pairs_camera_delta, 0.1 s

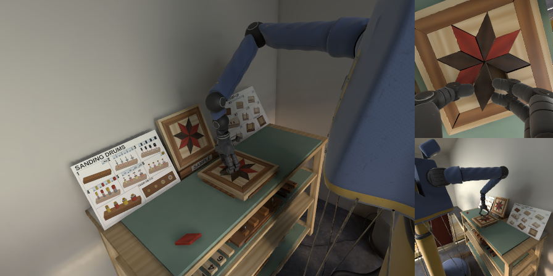R 109 151 1222, 19 86 48, 38 39 -84, 32, tips 0 -29 159, 15 25 160, -15 25 160. Camera 773, -10 -88 -46

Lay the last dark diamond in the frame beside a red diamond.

position x=+2 y=+1 z=+3 rotation rx=+0.2 ry=+0.1 rz=-0.1 grip=-15 thumb thumb_x=+0 thumb_y=+7 thumb_z=-3 index index_x=+0 index_y=-5 index_z=-2 middle middle_x=+0 middle_y=-5 middle_z=-2
